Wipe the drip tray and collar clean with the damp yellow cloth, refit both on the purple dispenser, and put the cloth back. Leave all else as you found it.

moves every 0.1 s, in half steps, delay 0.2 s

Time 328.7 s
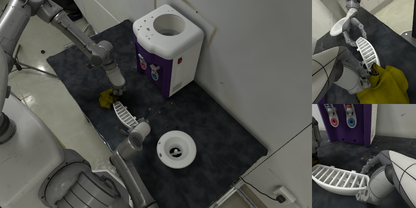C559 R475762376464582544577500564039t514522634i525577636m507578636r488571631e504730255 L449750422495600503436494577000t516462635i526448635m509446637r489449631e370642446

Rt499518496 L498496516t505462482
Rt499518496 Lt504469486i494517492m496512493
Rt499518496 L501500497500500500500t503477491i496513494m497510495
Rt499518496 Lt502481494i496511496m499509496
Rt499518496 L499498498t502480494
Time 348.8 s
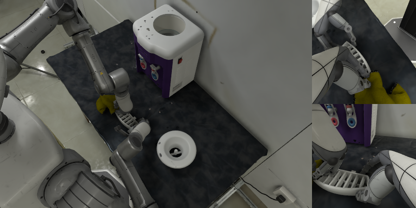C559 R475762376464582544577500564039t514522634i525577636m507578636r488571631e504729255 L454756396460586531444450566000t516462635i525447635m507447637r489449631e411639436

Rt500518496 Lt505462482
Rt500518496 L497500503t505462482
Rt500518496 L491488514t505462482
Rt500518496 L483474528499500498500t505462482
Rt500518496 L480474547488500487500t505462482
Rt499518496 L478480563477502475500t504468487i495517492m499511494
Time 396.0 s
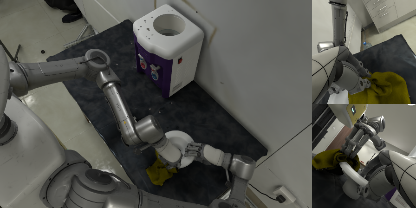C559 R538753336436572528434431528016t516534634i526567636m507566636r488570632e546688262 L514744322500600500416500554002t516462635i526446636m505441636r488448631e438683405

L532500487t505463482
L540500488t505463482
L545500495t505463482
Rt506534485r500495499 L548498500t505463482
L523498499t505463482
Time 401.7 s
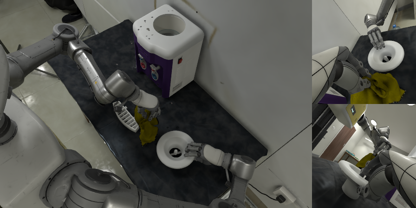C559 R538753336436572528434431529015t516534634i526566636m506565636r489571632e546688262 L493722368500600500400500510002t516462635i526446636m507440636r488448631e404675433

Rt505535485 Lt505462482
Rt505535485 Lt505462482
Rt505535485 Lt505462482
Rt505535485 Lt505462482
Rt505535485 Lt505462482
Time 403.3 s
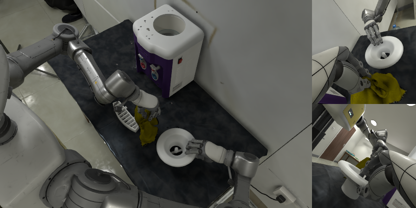C559 R538744336437572528434431529015t516534634i527565636m506565636r489571632e548682258 L493722368500600500400500510002t516462635i526446636m507440636r488448631e404675433

R497496499i495477490m500487494r500494498 Lt505462482
Lt505462482
Lt505462482
R496496500 Lt505462482
R494478507501504502500 L494480502500496500500t505462482
R491454516501510502500 L490454506500492500500t505462482
R488430524500516500500 L484432509500490500500t505462482
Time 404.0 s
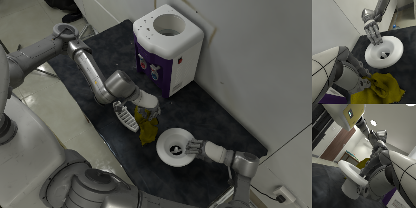C559 R538742337437572529434430529015t516534634i526565636m507565636r490571632e548681258 L493721368500600500400500508002t516462635i526446636m507440636r488448631e404674434

R485410532500522500500 L480418514500488500500t505462482e499442518
R484398535502524499500 L467422530501482502500t505462482e483442522
R483392537503526501500 L452438547501476502500t505462482e460454525
R483390539501526502500 L443462562500474500500t505462482e441470524
R481392540501526502500 L439482568500472500500t505462482e429486522
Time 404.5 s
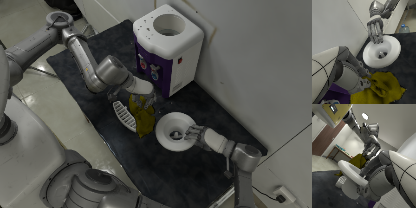C559 R535719346444572540441431542015t516534634i526565636m507565636r490571632e549668246 L486702375500600500400500493002t516462635i526447636m508440637r488448631e399662439

R481392540503526501500t508535485 L438494570501472502500t505462482e422490520
R483394537503526501500t509535485i495476490 L438498570501474502500t505462482e420494515
R486412529503520501500t509535485 L450498557503480501500t505462482e431532506
R489436522503514501500t509535485i497477490 L465498538503486501500t505462482e466628475
R492448518503512501500t509535485i499478491 L473500530503488501500t505462482e494696438
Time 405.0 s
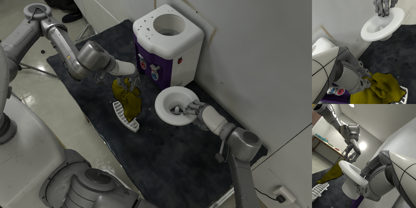C559 R531691357454573552452431554015t516534634i522565636m507565636r489570631e549654239 L470699394501600500405501470003t516462635i526447635m508440637r488448631e378662443

R491452516503512501500t509535485 L472502533501488502500t505462482e507686420
R488444520503514501500t509535485 L465502538501486502500t505462482e512654411
R485422527501518502500t509535485i500478491 L451502550503480501500t505462482e516642399
R482402535502522499500t509535485 L440502565503474501500t505462482e504606412
R477398546502526499500t509535485 L437504573501472502500t505462482e477552458
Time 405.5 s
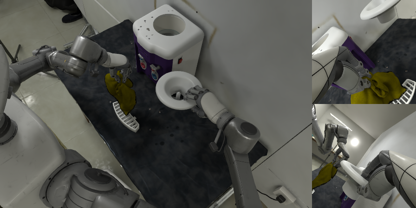C559 R530677363460572557460431560015t516534634i522566636m507565636r489569631e549647237 L462699404501600499409501459003t516462635i526447635m508440637r488448631e378707422

R478404558502528499500t509535485 L437502575501474504500t505462483e454512493
R477422576502526499500t509535485r499496499 L435500574503474503500t505462483e446500504
R477444593503524501500t509535485 L434498572503472501500t505462482e436492508
R477470604503522501500t509535485 L438500570503472501500t505462482e419472524
R479486608502520499500t509535485 L444502574503474501500t505462482e401444538
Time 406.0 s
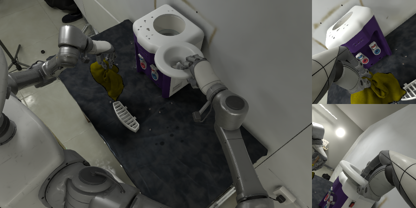C559 R525655381475572564475431567015t516534634i523566636m507565636r489570631e552639247 L444700424500600500422500437002t517461635i526447636m508439637r488448631e365714417

R477496608501520497500t509535485 L450504580500472500500t505462482e397430539
R476500611502520499500t509535485 L460506583500470500500t505462482e411422536
R476504611502518499500t509535485 L470510585502470499500t505462482e442444523
R479506610502518499500t509535485 L479514588502468499500t505462482e476476510
R481504609502520499500t509535485 L488516589502468499500t505462482
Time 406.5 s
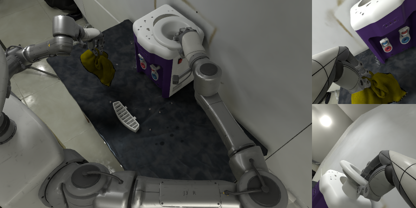C559 R520654415487572568488431571015t516534634i523566636m507565636r489570631e556639277 L432702449499600500444500417002t517461635i526447635m508439637r488448631e342697426

R480502607501520497500t509535485 L491516590502470499500t505462482
R478502601501518497500t509535485 L490516588502470499500t505462482
R480502590502516499500t509535485 L491516585502470499500t505462482
R486502566502512499500t509535485 L493516585502470499500t505462482
R491500542501508497500t509535485 L494516578502472499500t505462482
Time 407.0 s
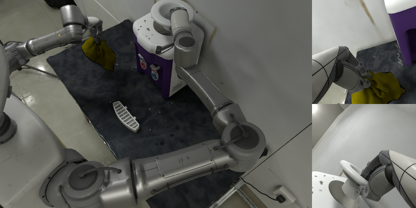C559 R515656443498572569500431572015t516534634i523566636m507565636r489570631e551640306 L429707474500600499469499405002t517461635i526447635m508439637r488448631e343695428

R497500519t509535485 L498510559502478499500t505462482
R498498501502502499500t509535485m499486493r500496499 L498506538503484501500t505462482
Rt509535485 L500502515t505462482
Rt509535485 Lt505462482
R499498498502500499500t509535485 L500498496502500499500t505462482
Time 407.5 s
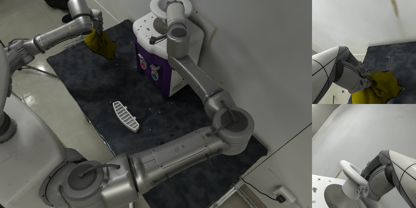C559 R514656447500572569501431572015t516534634i523566636m506565636r489570631e549641312 L428710486499600500483500401002t517461635i526447635m508439637r488448631e348694430

R499498498t509535485 Lt505462482
Rt509535485 Lt505462482
Rt509535485 Lt505462482
Rt509535485 Lt505462482
R502496495t509535485 L502496495t505462482
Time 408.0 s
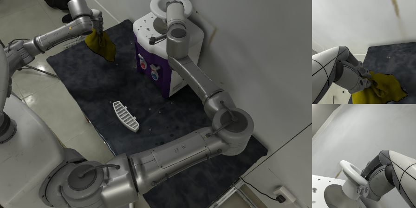C559 R514656447501572569501431572015t516534634i523566636m506565636r489570631e549641312 L428710486500600500483500401002t517461635i526447635m508439637r488448631e348695429

R504498494t509535485 L504496494t505462482
Rt509535485 L504496494t505462482
Rt509535485 L502496495500498500500t505462482
R500496496t509535485 Lt505462482
Rt509535485 L499498498t505462482
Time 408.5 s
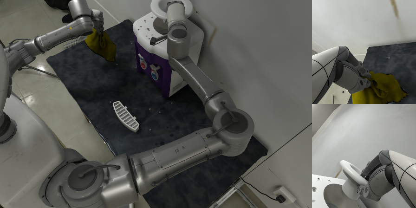C559 R515656447501572570501430572015t516534634i523566636m506565636r489570631e549642312 L429709486500600500484500401002t517461635i526447635m508439637r488448631e349695429

Rt509535485 Lt505462482
Rt509535485 Lt505462482
Rt509535485 Lt505462482
Rt509535485 Lt505462482
Rt509535485 Lt505462482
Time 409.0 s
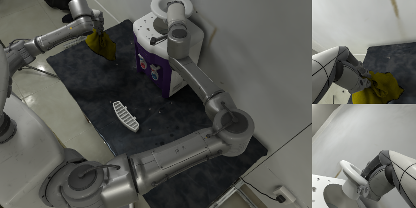C559 R515656446501572570501430572015t516534634i523566636m506565636r489570631e549641312 L429710486500600500484500401002t517461635i526447635m508439637r488448631e349695429

Rt509535485 Lt505462482
Rt509535485 Lt505462482
Rt509535485 Lt505462482
Rt509535485 Lt505462482
Rt509535485 Lt505462482
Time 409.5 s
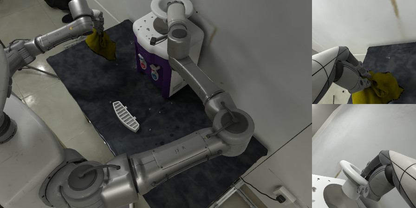C559 R515656446501572570501430572015t516534634i523566636m506565636r489570631e549641312 L429710486500600500484500401002t517461635i526447635m508439637r488448631e349695429

Rt509535485 Lt505462482
Rt508535485 Lt505462482
Rt508535485 Lt505462482
Rt508535485 Lt505462482
Rt508535485 Lt505462482
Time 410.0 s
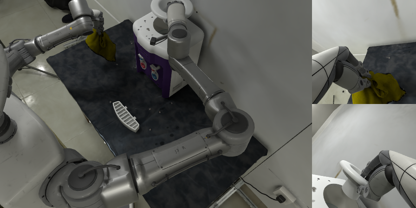C559 R515656446501572570501430572015t516534634i523566636m506565636r489570631e549641312 L429710486500600500484500401002t517461635i526447635m508439637r488448631e349695429

Rt508535485 Lt505462482
Rt508535485 Lt505462482
Rt508535485 Lt505462482
Rt508535485 Lt505462482
Rt508535485 Lt505462482
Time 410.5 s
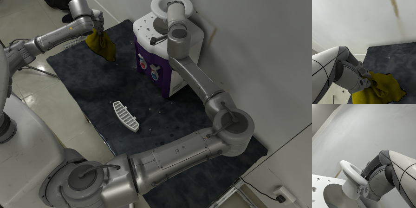C559 R515656446501572570501430572015t516534634i523566636m506565636r489570631e549641312 L429710486500600500484500401002t517461635i526447635m508439637r488448631e349695429

Rt508535485 Lt505462482
Lt505462482
Lt505462482
Lt505462482
Lt505462482
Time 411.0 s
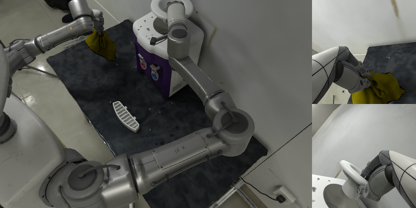C559 R515656446501572570501430572015t516534634i523566636m506565636r489570631e549641312 L429710486500600500484500401002t517461635i526447635m508439637r488448631e349695429

Lt505462482
R498510494498500501500 Lt505462482
R497532493494500500500 Lt505462482
R497548493489500500500 Lt505462482
R496554491487500499500e499502507 Lt505462482
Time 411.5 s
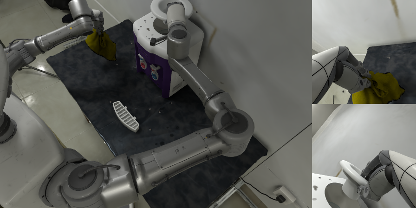C559 R515660446500574568501432574015t516534634i523566636m506565636r489570631e549642312 L429710486500600500484500401002t517461635i526447635m508439637r488448631e349695429

R497546493491500499500e499502507 Lt505462482
R498530494496500500500e499508507 Lt505462482
R499520496 Lt505462482
R499514496 Lt505462482
R499510496500500500500 Lt505462482
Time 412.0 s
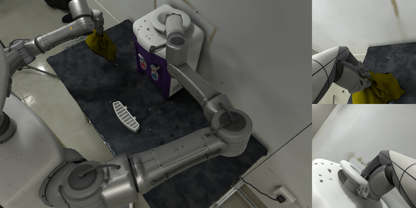C559 R514671445501578562501438578015t516534634i523566636m506565636r489570631e549644313 L429710486500600500484500401002t517461635i526447635m508439637r488448631e349695429

R501504497 Lt505462482
Lt505462482
Lt505462482
Lt505462482
Lt505462482
Lt505462482
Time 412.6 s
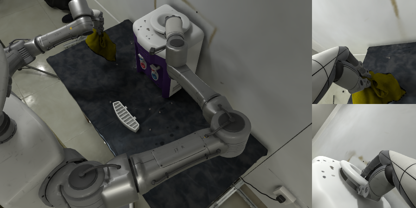C559 R514673445501579562501438579015t516534634i523566636m506565636r489570631e549645313 L429710486500600500484500401002t517461635i526447635m508439637r488448631e349695429

Lt505462482
Lt505462482
Lt505462482
Lt505462482
Lt505462482
R499498498 Lt505462482
R499498503 Lt505462482
R499498503 Lt505462482
R499498503500500500500 Lt505462482
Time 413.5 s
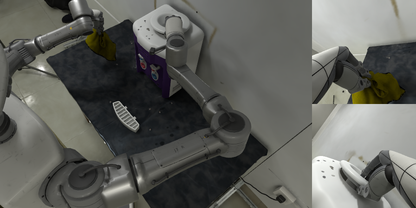C559 R514673446501579562501438579015t516534634i523566636m506565636r489570631e548645313 L429710486500600500484500401002t517461635i526447635m508439637r488448631e349695429

R499498503 Lt505462482
R499498503 Lt505462482
R499498503 Lt505462482
R499498503 Lt505462482
Lt505462482
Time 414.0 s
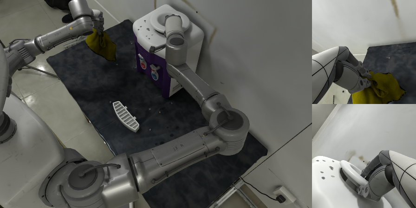C559 R514674447501579561501439579015t516534634i523566636m506565636r489570631e548645315 L429710486500600500484500401002t517461635i526447635m508439637r488448631e349695429

Lt505462482
R500496496 Lt505462482
Lt505462482
Lt505462482
Lt505462482
Lt505462482
Lt505462482
Lt505462482
Rt507533486i499479491r500497499 Lt505462482
R500496496500500500500t504517495i500490497m500493497r500498500 Lt505462482
R500494496t500499500i499500500m500500501r499500500 Lt505462482
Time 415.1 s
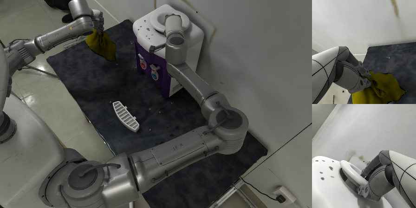C559 R514674448501579562501438579015t516534634i523566636m506565636r489570631e548645315 L429710486500600500484500401002t517461635i526447635m508439637r488448631e349695429

Ri500501500m500501500r500501500 Lt505462482
R498494494i500501500 Lt505462482
R498492494t500501500m500501499r500501500 Lt505462482
R500492496t500500499i500501500m500501500r500502500 Lt505462482
R500494496t499496499i499506499m500506499r500505500 Lt505462482
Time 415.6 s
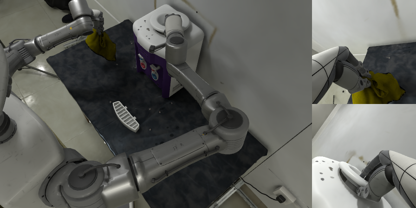C559 R514673447501579561501439579020t515531634i523568636m506567637r489571632e548644315 L429710486500600500484500401002t517461635i526447635m508439637r488448631e349695429

R500494496t499492500i500509499m500509499r500508500 Lt505462482
R500494494t498488500i501510499m500510499r500510500 Lt505462482
R500494494t498486500i502510500m500510500r500510500 Lt505462482
R500494489t498488499m500507500 Lt505462482
R500494483t499492500r500502500 Lt505462482
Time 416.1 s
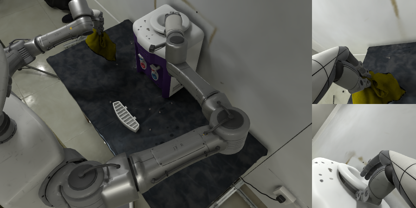C559 R514672447501579561501439579045t513518634i524580635m506579635r489583632e548644314 L429710486500600500484500401002t517461635i526447635m508439637r488448631e349695429

R500494478r500499500 Lt505462482
R500496474t500498500r500498500 Lt505462482
R500494472t500502500 Lt505462482
R500490472t501506501 Lt505462482
R499480466t501507501 Lt505462482
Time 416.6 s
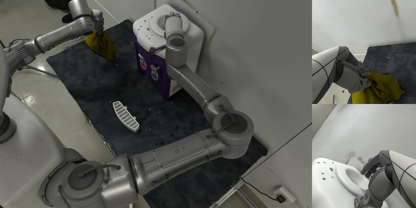C559 R514671442501579562501438579056t512511633i524583635m506583635r489584632e550643310 L429710486500600500484500401002t517461635i526447635m508439637r488448631e349695429

R499468455 Lt505462482
R500464452e508462467 Lt505462482
R499468460t500501500 Lt505462482
R500478472 Lt505462482
Lt505462482
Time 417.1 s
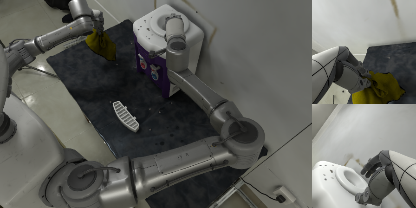C559 R514663431501579562501438579049t513518634i524583635m506583635r489584632e552635301 L429709486500600500484500401002t517461635i526447635m508439637r488448631e349695429

Lt505462482
R499498498 Lt505462482
Lt505462482
Lt505462482
Lt505462482
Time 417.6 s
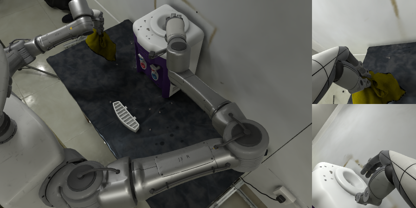C559 R514662430501579561501439579049t513518634i524583635m506583635r489584632e553634300 L429710486500600500484500401002t517461635i526447635m508439637r488448631e349695429

R499498498 Lt505462482
Lt505462482
Lt505462482
Lt505462482
R499498487t500498500i500503500m500503500r500502500 Lt505462482
R500498461t499494500i500506500m500506500r500506500 Lt505462482
